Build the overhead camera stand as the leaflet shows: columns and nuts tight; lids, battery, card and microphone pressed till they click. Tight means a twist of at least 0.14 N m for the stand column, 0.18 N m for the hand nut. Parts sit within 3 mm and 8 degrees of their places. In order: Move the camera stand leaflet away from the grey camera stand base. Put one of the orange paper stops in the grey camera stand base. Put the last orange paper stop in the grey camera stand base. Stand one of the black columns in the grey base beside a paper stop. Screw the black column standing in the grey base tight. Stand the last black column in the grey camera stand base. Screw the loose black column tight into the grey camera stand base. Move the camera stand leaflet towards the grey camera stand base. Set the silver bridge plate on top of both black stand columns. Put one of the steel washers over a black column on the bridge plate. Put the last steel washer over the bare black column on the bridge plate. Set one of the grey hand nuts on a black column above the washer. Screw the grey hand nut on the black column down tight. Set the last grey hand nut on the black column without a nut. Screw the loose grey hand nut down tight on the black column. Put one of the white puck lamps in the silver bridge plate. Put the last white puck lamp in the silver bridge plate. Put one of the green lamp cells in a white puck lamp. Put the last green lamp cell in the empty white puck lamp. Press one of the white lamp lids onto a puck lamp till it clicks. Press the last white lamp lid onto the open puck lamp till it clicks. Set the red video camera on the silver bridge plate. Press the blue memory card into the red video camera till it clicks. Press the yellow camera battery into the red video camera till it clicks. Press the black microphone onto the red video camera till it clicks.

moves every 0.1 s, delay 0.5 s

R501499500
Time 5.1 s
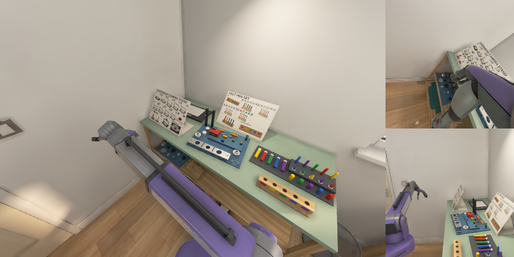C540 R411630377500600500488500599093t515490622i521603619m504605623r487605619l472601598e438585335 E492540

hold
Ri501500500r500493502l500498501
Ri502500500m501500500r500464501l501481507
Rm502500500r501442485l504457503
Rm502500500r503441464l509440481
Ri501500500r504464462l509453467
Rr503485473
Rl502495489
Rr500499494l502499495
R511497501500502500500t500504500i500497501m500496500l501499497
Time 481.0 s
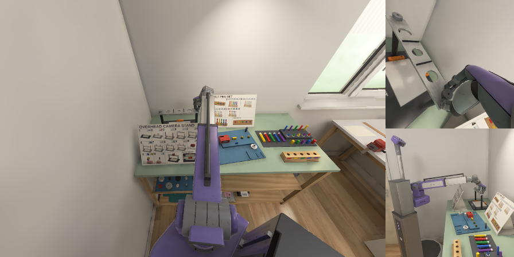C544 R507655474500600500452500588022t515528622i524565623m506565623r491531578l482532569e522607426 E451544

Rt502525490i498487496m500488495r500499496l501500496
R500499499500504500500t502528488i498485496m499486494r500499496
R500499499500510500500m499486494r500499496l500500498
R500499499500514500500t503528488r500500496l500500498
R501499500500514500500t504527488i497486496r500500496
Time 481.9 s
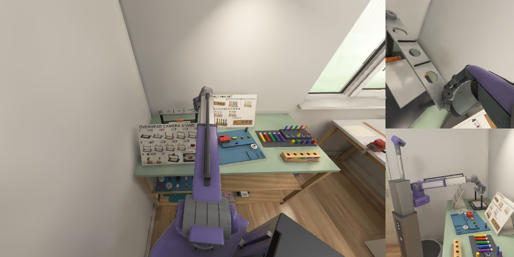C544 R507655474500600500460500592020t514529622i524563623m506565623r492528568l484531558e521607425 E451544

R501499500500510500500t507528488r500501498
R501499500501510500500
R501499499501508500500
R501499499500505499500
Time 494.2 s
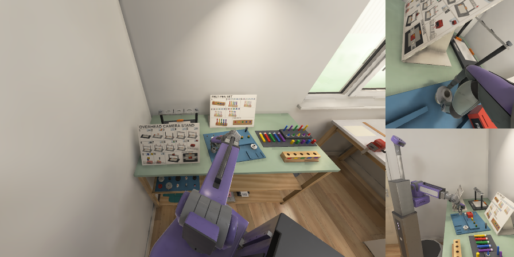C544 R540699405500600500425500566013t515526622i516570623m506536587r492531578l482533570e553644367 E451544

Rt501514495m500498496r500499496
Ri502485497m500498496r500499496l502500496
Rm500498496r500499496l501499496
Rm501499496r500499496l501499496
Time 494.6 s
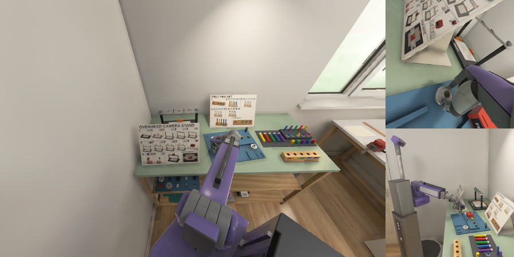C544 R540699405500600500425500566009t515528622i515567623m506536587r492531578l482533570e553644367 E451544

Rm501499496r500499496l501499496
Rm500499496r500499496l501500497
R499498500m500499496r500499496l500500497
R499490500m500499496r500499496
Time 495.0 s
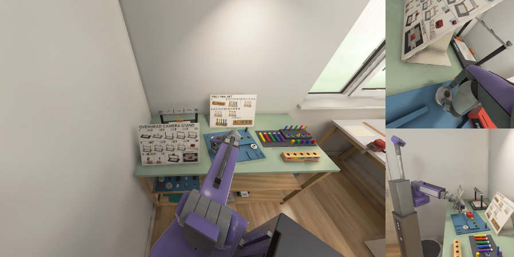C544 R540699405500600500425500566006t515529621i515567623m506534582r492530574l483531565e553644367 E451544

R499479500
R498466503500501500500m500500497r500500497l500501499
R495456507
R490453515500502500500
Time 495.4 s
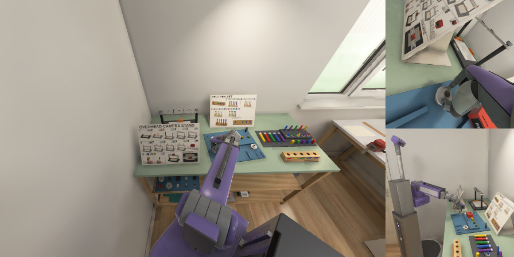C544 R540699405500600500425500566006t515529621i515566623m507532577r492529569l484530560e553644367 E451544

R485455524500502500500m500501498r500501498
R479463534500502500500
R473471540500502500500
R466477541500502500500
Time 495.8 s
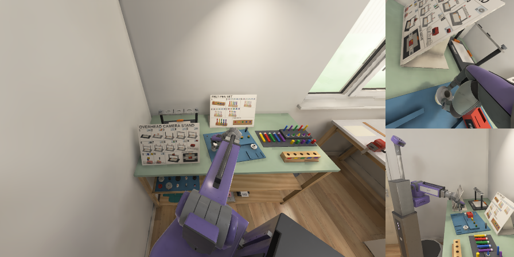C544 R540692405500600500425500566005t515529621i516566623m507532573r492528566l483531557e552638367 E451544

R462480538501502501500
R459480535501502501500
R457480532501502500500
R454480530501502500500
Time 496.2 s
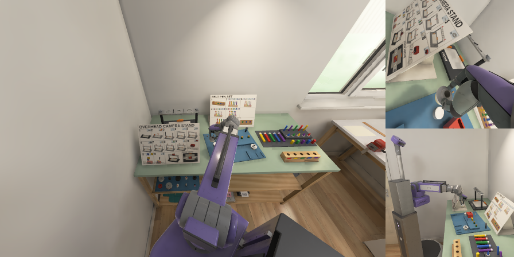C544 R534674414500600500427500568006t515529621i516566623m507533570r492529564l483531556e547623375 E451544

R454481527501502501500
R453481526501502501500
R452480526501502500500
R451480525500502500500
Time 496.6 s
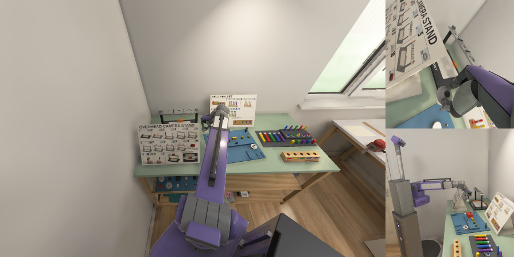C544 R520665430500600499429501570006t515529621i516566623m507533570r492529564l483531556e536616389 E451544

R452480524500502501500
R452480523501502501500
R452481523501502501500
R451481523501502500500
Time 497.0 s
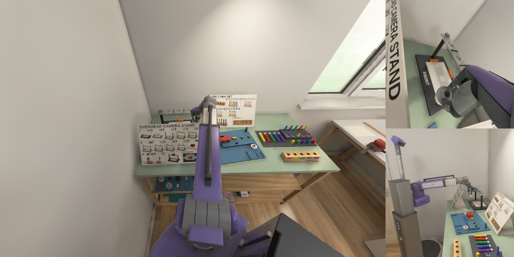C544 R501657442500600500431501572006t515529621i516566623m507533570r492529564l483531556e520609400 E451544

R452481523
R451483523501502501500
R452487523501502501500
R459498519501502501500
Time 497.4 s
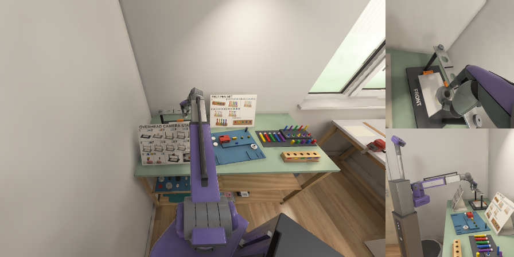C544 R481649452500600499433501574006t515529621i516566623m507533570r492529564l483531556e503602410 E451544

R470510514500502500500
R485518507
R495519502
R501512499501501501500
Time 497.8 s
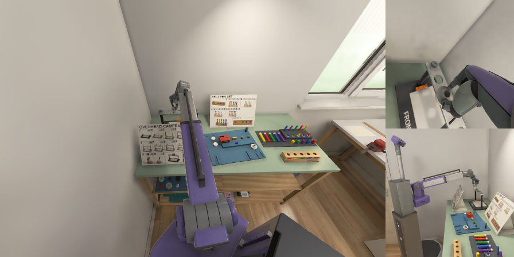C544 R461642462501600500435501576006t515529621i516566623m507533570r492529564l483531556e486596419 E451544

hold
hold
hold
R500499499
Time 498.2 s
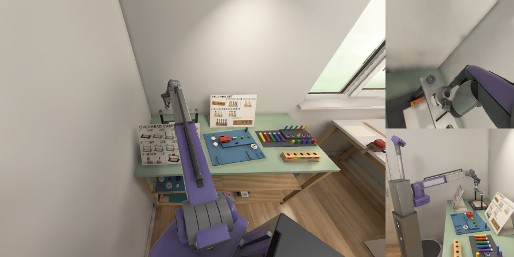C544 R448645469501600499437501577006t515529621i516566623m507533570r492529564l483531556e474598426 E451544

hold
hold
R501499498
hold
hold
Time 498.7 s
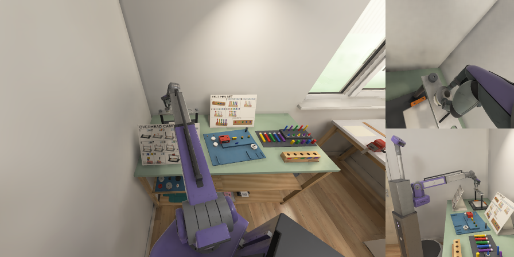C544 R448648469500600500437500578006t515529621i516566623m507533570r492529564l483531556e474601425 E451544

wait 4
R501499500
R501500500
R501502500
R501504500
R501505500
R500505499
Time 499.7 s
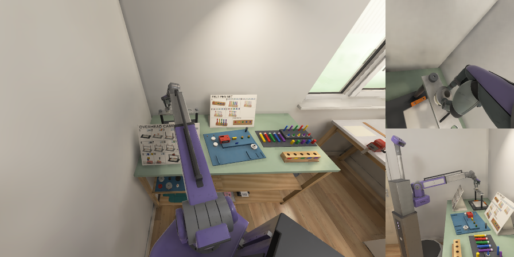C544 R448648469500600500437500578006t515529621i516566623m507533570r492529564l483531556e474601425 E451544

R500504499
R500504499t502513496
R501505499
R501505499
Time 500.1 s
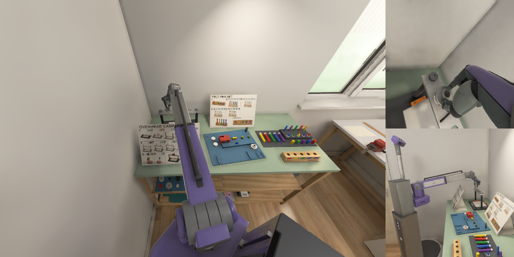C544 R448650469500600500437500578006t515529621i516566623m507533570r492529564l483531556e474602425 E451544

R500505499
R500505499
R500504499
hold
